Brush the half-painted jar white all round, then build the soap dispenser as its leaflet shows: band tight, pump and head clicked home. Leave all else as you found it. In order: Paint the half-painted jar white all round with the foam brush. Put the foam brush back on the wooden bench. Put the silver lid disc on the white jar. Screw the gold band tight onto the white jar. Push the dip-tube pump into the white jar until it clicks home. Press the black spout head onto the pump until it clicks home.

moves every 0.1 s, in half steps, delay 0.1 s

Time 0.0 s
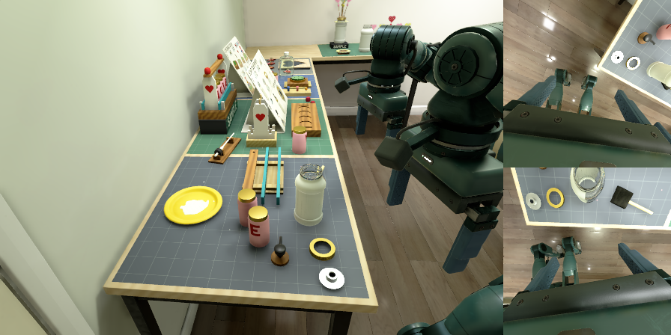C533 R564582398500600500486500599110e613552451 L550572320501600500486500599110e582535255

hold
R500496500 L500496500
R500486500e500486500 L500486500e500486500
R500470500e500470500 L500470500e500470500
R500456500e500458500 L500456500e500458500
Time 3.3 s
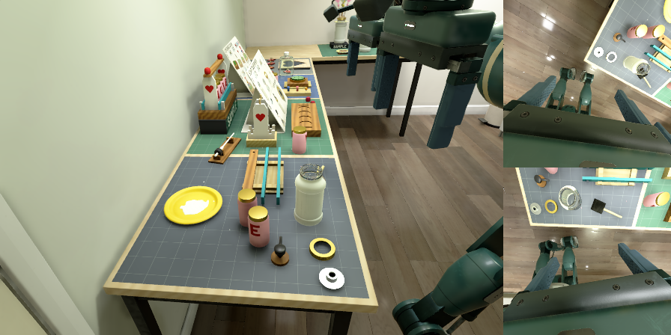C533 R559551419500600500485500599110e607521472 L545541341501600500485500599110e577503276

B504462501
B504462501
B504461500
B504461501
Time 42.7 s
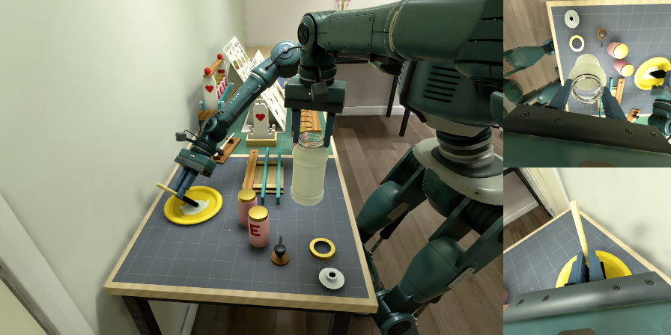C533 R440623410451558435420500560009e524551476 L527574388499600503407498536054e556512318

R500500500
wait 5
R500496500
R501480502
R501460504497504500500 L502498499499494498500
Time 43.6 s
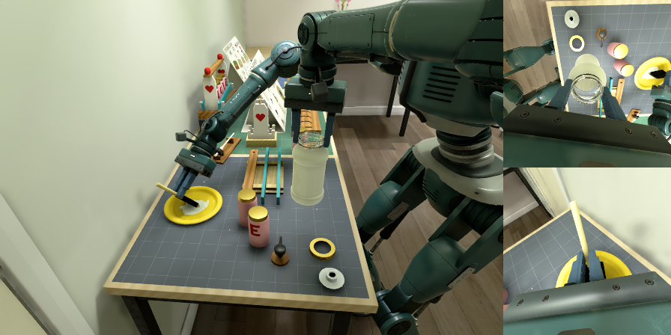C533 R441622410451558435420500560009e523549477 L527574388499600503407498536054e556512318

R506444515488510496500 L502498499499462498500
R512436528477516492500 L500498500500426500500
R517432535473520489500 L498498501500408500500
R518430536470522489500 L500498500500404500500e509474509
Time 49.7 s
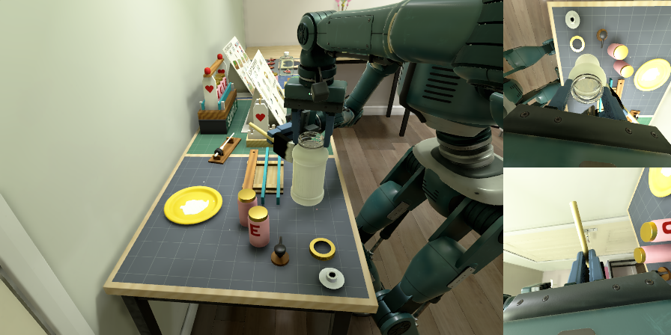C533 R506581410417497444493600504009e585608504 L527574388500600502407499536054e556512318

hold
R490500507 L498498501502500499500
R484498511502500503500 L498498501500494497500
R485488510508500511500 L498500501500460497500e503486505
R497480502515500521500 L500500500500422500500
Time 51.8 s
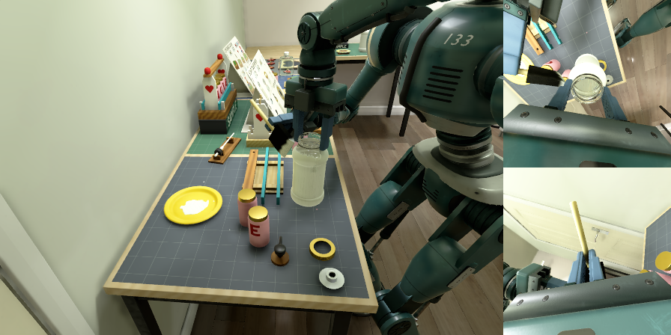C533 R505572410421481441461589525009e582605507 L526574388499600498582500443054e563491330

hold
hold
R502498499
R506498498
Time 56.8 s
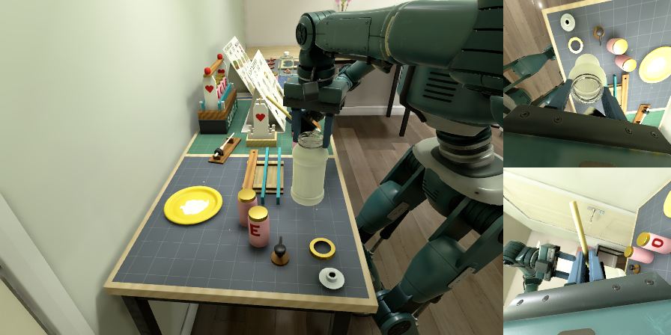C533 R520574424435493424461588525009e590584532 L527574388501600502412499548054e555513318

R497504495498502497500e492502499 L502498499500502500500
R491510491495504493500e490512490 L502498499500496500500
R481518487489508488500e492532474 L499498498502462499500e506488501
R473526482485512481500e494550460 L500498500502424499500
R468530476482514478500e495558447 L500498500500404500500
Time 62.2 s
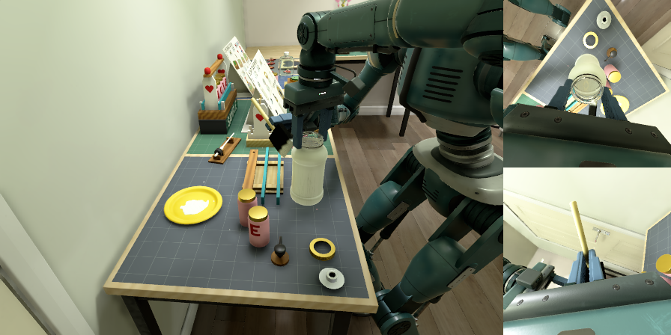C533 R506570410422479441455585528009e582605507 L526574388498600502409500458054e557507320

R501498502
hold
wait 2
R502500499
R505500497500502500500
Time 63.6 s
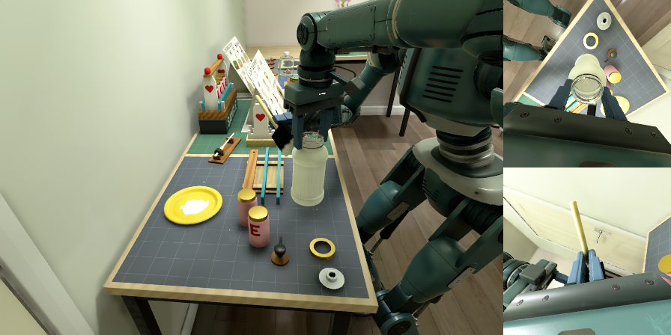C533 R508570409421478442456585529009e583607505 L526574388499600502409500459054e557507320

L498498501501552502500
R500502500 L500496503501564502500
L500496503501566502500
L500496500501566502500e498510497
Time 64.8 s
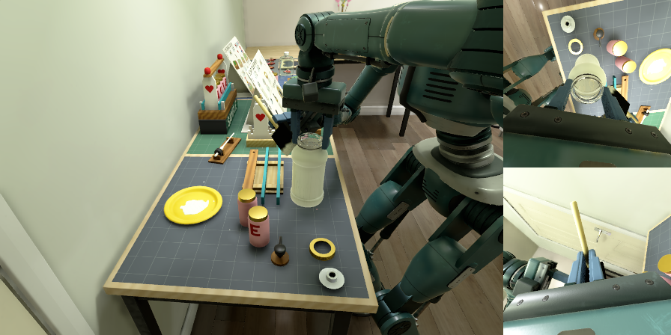C533 R508570410422478442456585528009e583606506 L526575387501600501412500548054e555513318

R482502513502498499500
R502506530508490497500
R536508545513482494500
R560510551513476491500
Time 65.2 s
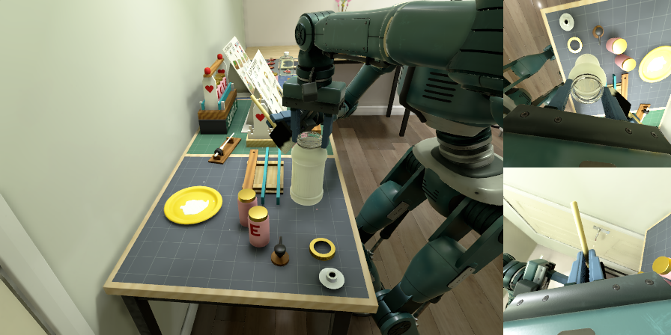C533 R511571417427485433456585529009e583599517 L526574388501600503413499549054e555514318

R559510546513474491500
R546508534510480493500
R529504521507486495500
R514502510
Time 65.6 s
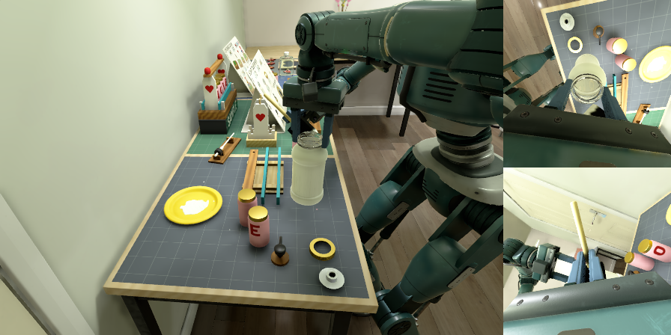C533 R519573423436492424456585528009e588585532 L526574388501600503413499549054e555514318

hold
hold
hold
E508503
E531512
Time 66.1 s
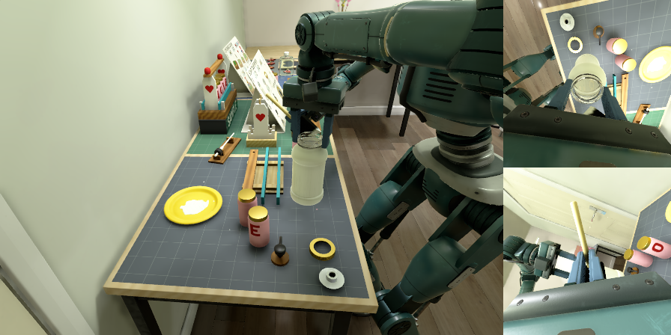C533 R519573423436492424456585528009e589584532 L526574388501600503413499549054e555513318

E564524
E597537
E619545
E625548
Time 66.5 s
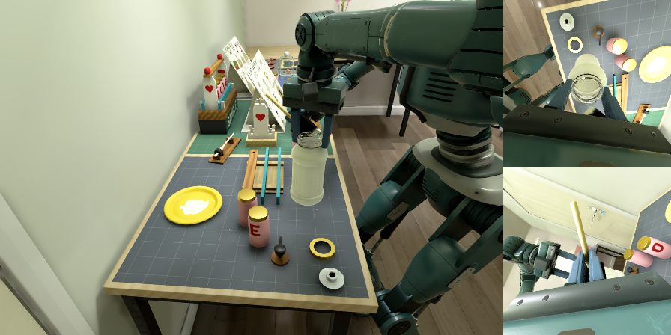C533 R519573423436492424456585528009e589584532 L526574388501600503413499549054e555513318

E612543
E582531
hold
hold
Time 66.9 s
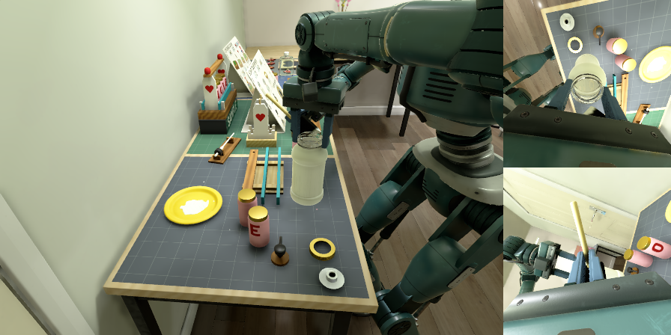C533 R519573423436492424456585528009e589584532 L526574388501600503413499549054e555513318

hold
hold
hold
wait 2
R500500500527502532500e484482510
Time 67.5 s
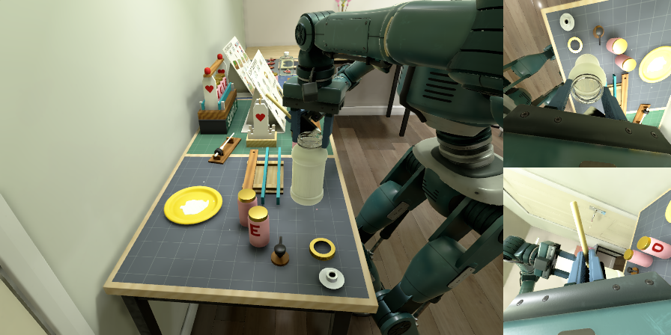C533 R519573423436492424456585528009e589584532 L526574388501600503413499549054e555513318

R500500500553506565500
R500500502567508581500
R500500502567508581500e469462516
R500500502565508579500
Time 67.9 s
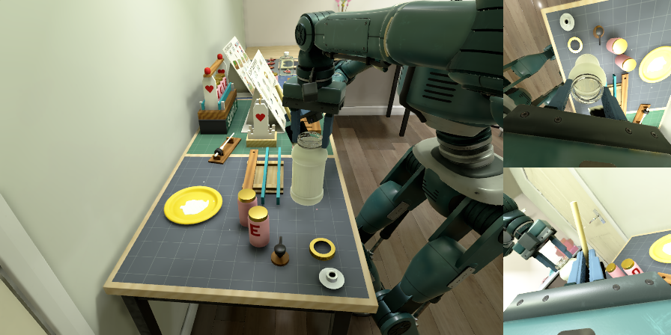C533 R519573423436492424426534558009e583577535 L526574388501600503413499549054e555514318

R500500500565508579500
R500500500567506579500
R500500502567506581500
R500500502567508581500
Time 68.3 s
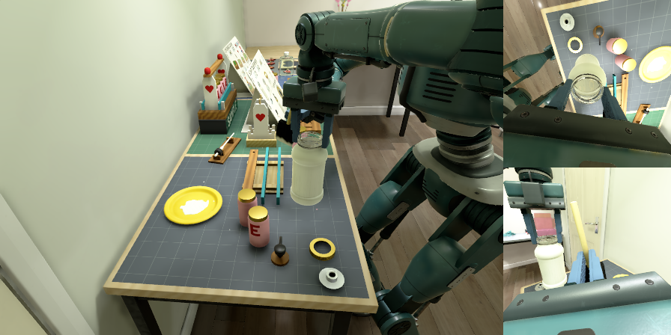C533 R519573423436492423431461561009e579571537 L526574388501600503413499549054e555514318

R500500500567508581500
R500500500565508579500
R500500500565508579500e481478503
R500500502567508581500
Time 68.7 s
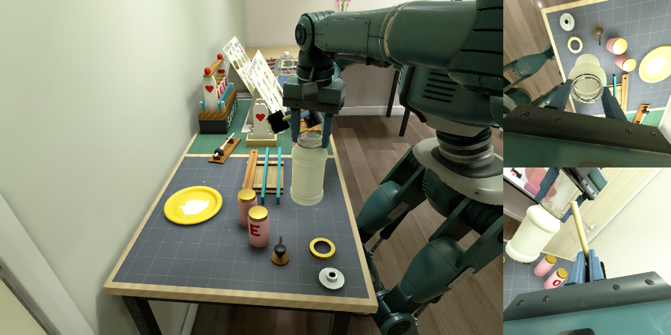C533 R519573423436492424474409532009e575567537 L526574388501600503413499549054e555514318

R500498502567506581500
R500500500567506581500
R500500500567508581500
R500500500567508581500
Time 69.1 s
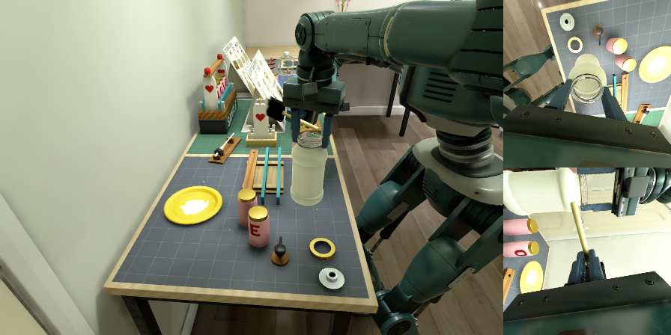C533 R519573423436492424537410479009e573565538 L526574388501600503413499549054e555514318

R500500500567508581500
R500500500567508581500
R498500502564508574500
R487496506546504545500
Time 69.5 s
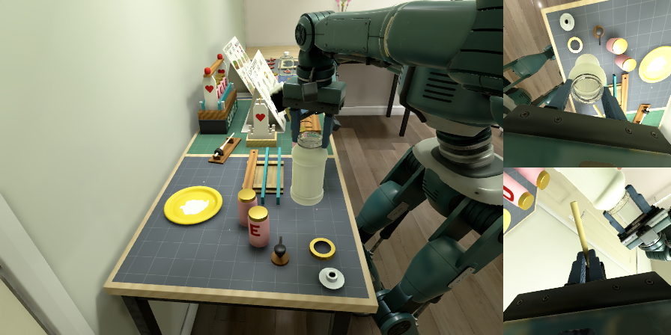C533 R519573423436493424572459444009e572563538 L526574388501600503413499549054e555514318

R474492512526500514500
R452488523523498495500
R435484531526500490500
R434480533526500490500
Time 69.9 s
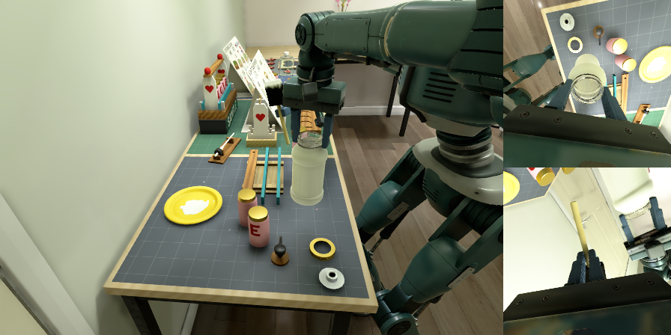C533 R508570428437508423572468438009e571554540 L526574388501600503413499548054e555514318

R443482528522500491500
R449484527520500491500
R452486523520500491500
R454486523519500493500
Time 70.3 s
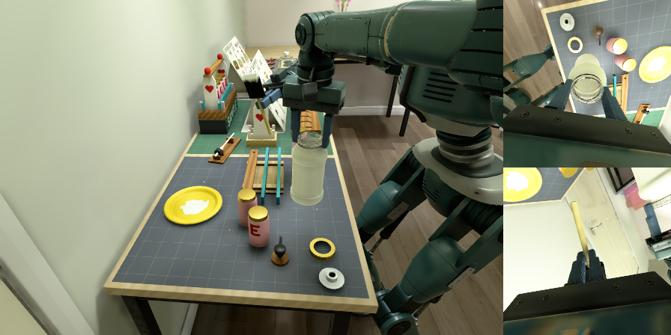C533 R498567433438524425570474434008e569545540 L526574388501600503413499549054e555514318

R457488520519498493500
R459490518522498491500
R468500509526498488500
R482514501532496487500
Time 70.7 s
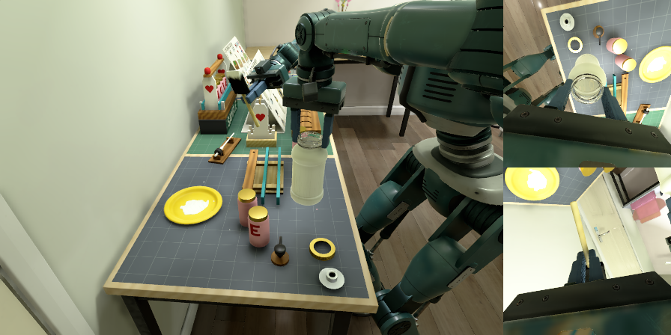C533 R491566436441538429570480432008e565534538 L526574388501600503413499549054e555513318

R506532487535494485500
R531548470537494483500
R553560457537492483500e449466460
R564566453537492483500
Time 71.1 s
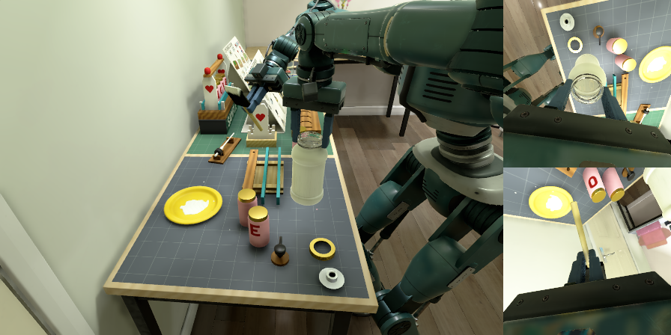C533 R498577430451564441572491431008e556526532 L526574388501600503413499549054e555513318

R569572460535492483500
R571574470533490481500
R572574489533488481500
R574576503533488481500
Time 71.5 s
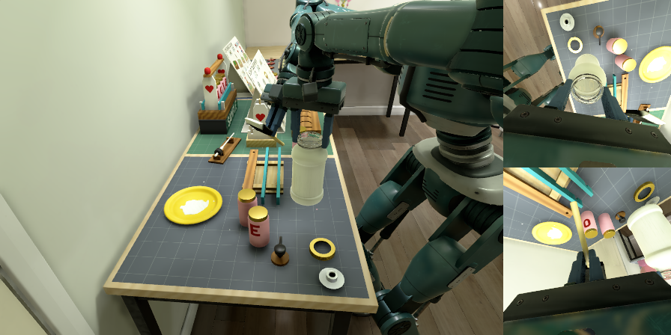C533 R513593425465583456576499436008e545522521 L526574388501600503413499549054e555513318

R574578519534488479500
R574580531532488478500e477520478
R575580538532488478500e478526483
R575578540532488478500e476530474
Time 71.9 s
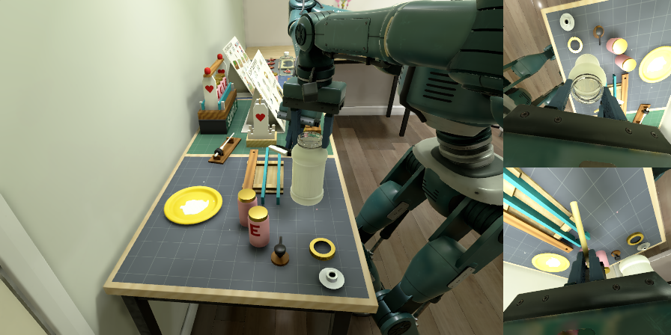C533 R526608431479594472581501442008e540525516 L526574388501600503413499549054e555514318

R575576540532488478500e475540476
R575578540532486478500e472542470
R567578536529488480500e474552472
R554574530525490483500e480562475
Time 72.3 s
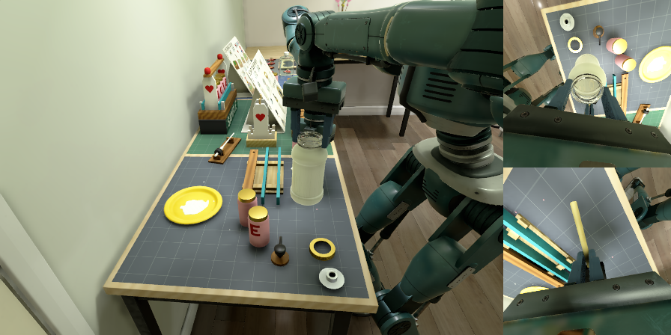C533 R543626440497600495587501450008e534534510 L526574388501600503413499549054e555514318

R537572520516494488500
R517566511e494552487
R504552503502500500500e499544496
R500532502e506538503
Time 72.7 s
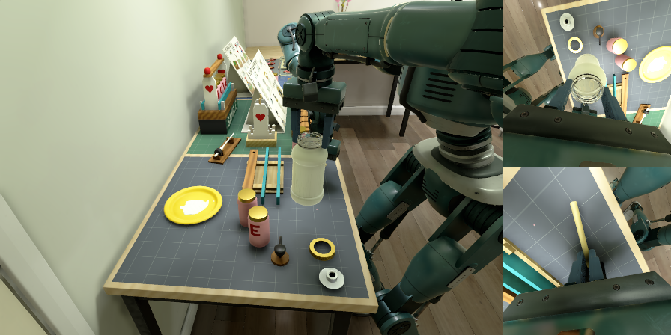C533 R546638442500600500588500452008e532545507 L526574388501600503413499549054e555514318

Re505520505
R498498500
R498498500
R500504500
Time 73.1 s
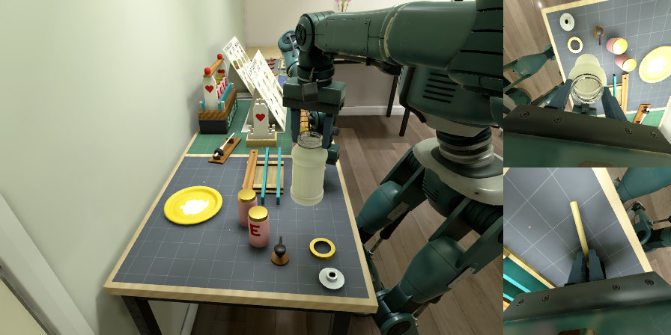C533 R546639442500600500588500452008e533547507 L526574388501600503413499549054e555514318

hold
hold
hold
R500502500498500500519 L503510507
R500500500 L508524515500496500500
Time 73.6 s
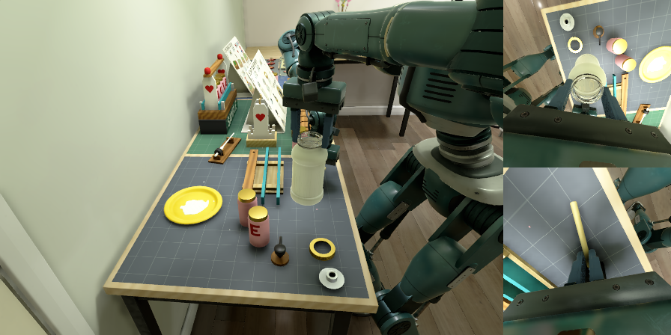C533 R546639442500600501588500452010e533548507 L526575389500600503413499548054e555514318

R500488500 L514548530500492498500e482510524
R500472500 L516566541500488498500
R500464500 L521582548498488500500
R500466498 L519584545500488500500
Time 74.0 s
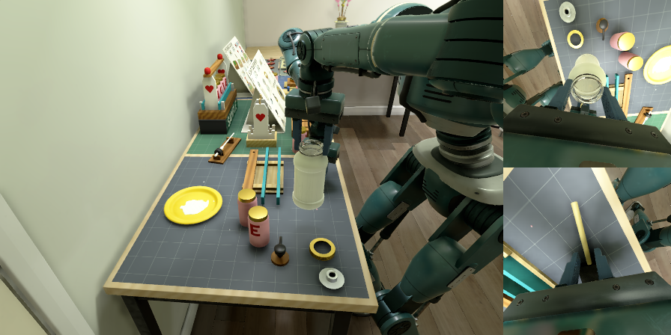C533 R546635442500600500588500452027e533545509 L529586395501600502410500543054e550518325

R500478500 L513576532500490498500
L508566515
R500500500 L503548507
L502528502
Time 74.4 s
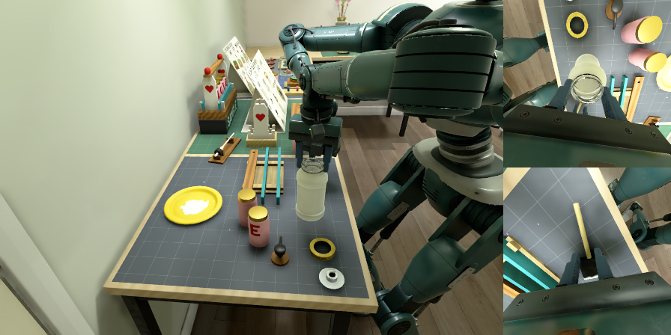C533 R546632442500600500588500452027e534543509 L531602401502600502407501538054e546525330

L500512500
hold
hold
R491494507 L500502498
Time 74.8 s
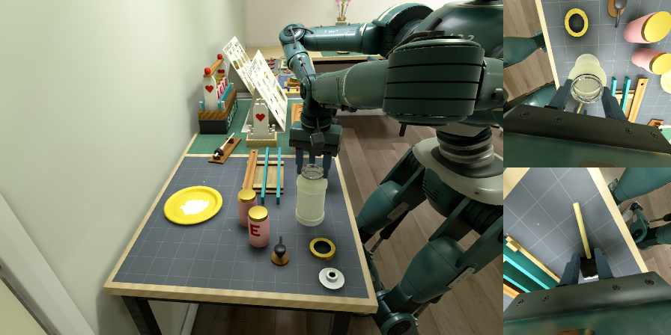C533 R546632442500600500588500452027e534543509 L531604401501600502407500538054e545526330

R477486517 L502500500500500500520
R457472532
R439462545 L500496500
R429456552 L500478498
